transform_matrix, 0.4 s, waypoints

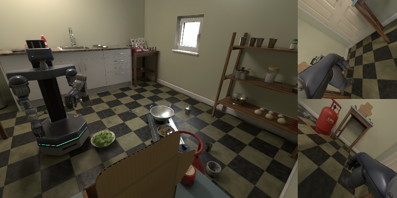R 321 -170 399, 34 3 -94, 94 9 34, 31, tips 15 24 124, 21 69 126, 4 70 126, -13 70 121, -28 72 109. L 564 66 709, 33 -9 -94, -41 88 -23, 33, tips 15 -23 124, 21 -71 126, 4 -71 125, -13 -72 122, -28 -74 109. Base. Camera 1638 -99 1241, -68 59 -44, 64 77 3
right matrix: -0.095 0.937 0.337 0.321 0.995 0.089 0.033 -0.170 0.001 0.338 -0.941 0.399; gripper: 0.031; thumb: 0.015 0.024 0.124; index: 0.021 0.069 0.126; middle: 0.004 0.070 0.126; ring: -0.013 0.070 0.121; little: -0.028 0.072 0.109
left matrix: -0.850 -0.414 0.326 0.564 -0.463 0.882 -0.088 0.066 -0.251 -0.225 -0.941 0.709; gripper: 0.033; thumb: 0.015 -0.023 0.124; index: 0.021 -0.071 0.126; middle: 0.004 -0.071 0.125; ring: -0.013 -0.072 0.122; little: -0.028 -0.074 0.109
base: 0.000 0.000 0.000

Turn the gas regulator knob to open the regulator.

right matrix: -0.095 0.936 0.338 0.320 0.996 0.089 0.032 -0.170 0.000 0.339 -0.941 0.399; gripper: 0.030; middle: 0.004 0.070 0.125; ring: -0.013 0.069 0.121; little: -0.028 0.071 0.109
left matrix: -0.850 -0.414 0.327 0.563 -0.464 0.882 -0.088 0.066 -0.252 -0.227 -0.941 0.709; thumb: 0.014 -0.022 0.124
base: 0.086 -0.070 -0.008
